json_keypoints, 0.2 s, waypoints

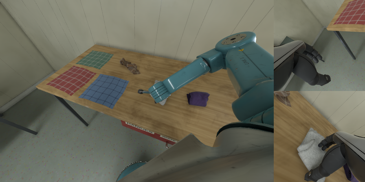R 416 -330 832, 8 -11 -99, 56 -82 14, 83, tips 15 -2 125, 21 96 126, 4 96 125. L 516 380 952, 0 0 -100, -95 -30 1, 50, tips 15 -14 124, 21 -79 125, 4 -79 125. Base. Head -28 50. Camera 153 -36 1314, 57 -30 -77, -47 -88 0
{"right": {"points": [406.8, -316.9, 950.9, 387.3, -288.4, 825.1, 444.3, -372.6, 839.0], "thumb": [14.9, -1.7, 124.7], "index": [21.3, 96.4, 125.6], "middle": [4.0, 95.7, 125.3]}, "left": {"points": [516.1, 380.3, 1072.4, 482.2, 369.4, 952.6, 548.9, 390.4, 952.2], "thumb": [14.8, -14.3, 124.4], "index": [21.1, -79.2, 125.2], "middle": [3.9, -79.3, 125.3]}, "base": [0.0, 0.0, 0.000], "head": [-0.489, 0.874]}

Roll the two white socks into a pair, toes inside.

{"right": {"points": [408.2, -319.6, 945.0, 390.8, -293.3, 819.9, 443.4, -371.0, 832.1], "thumb": [14.9, -0.7, 124.7], "index": [21.3, 95.4, 125.7], "middle": [4.0, 94.7, 125.3]}, "left": {"points": [515.9, 380.0, 1072.5, 481.9, 369.1, 952.7, 548.8, 390.1, 952.3], "thumb": [14.9, -14.0, 124.4], "index": [21.0, -79.0, 125.2], "middle": [4.0, -78.9, 125.3]}, "base": [-0.1, -0.1, 0.000], "head": [-0.491, 0.873]}
